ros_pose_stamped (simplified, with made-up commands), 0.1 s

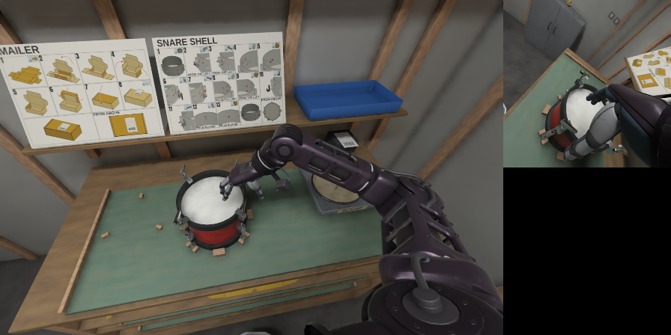R 438 -133 276, 0 0 -100, 42 91 0, 81, tips 13 -10 103, 20 88 105, 5 89 105, -8 34 56, -18 32 50. Base. Head -22 46. Camera 126 -33 724, 64 -26 -72, -37 -93 0
pose: {position: {x: 0.4376, y: -0.1331, z: 0.2761}, orientation: {x: -0.215, y: -0.977, z: 0.001, w: 0.001}}
gripper: {position: 0.0806}
thumb: {thumb_x: 0.0130, thumb_y: -0.0101, thumb_z: 0.1031}
index: {index_x: 0.0198, index_y: 0.0877, index_z: 0.1048}
middle: {middle_x: 0.0049, middle_y: 0.0892, middle_z: 0.1053}
ring: {ring_x: -0.0082, ring_y: 0.0338, ring_z: 0.0559}
little: {little_x: -0.0182, little_y: 0.0323, little_z: 0.0502}
base: {forward: 0.0000, left: 0.0000, turn_left: 0.000}
head: {pan: -0.384, tilt: 0.801}

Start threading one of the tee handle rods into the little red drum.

pose: {position: {x: 0.4376, y: -0.1329, z: 0.2671}, orientation: {x: -0.215, y: -0.977, z: 0.001, w: 0.001}}
thumb: {thumb_x: 0.0130, thumb_y: -0.0102, thumb_z: 0.1031}
index: {index_x: 0.0203, index_y: 0.0895, index_z: 0.1038}
middle: {middle_x: 0.0054, middle_y: 0.0889, middle_z: 0.1054}
little: {little_x: -0.0181, little_y: 0.0323, little_z: 0.0502}
base: {forward: -0.0001, left: 0.0000, turn_left: 0.000}
head: {pan: -0.382, tilt: 0.800}
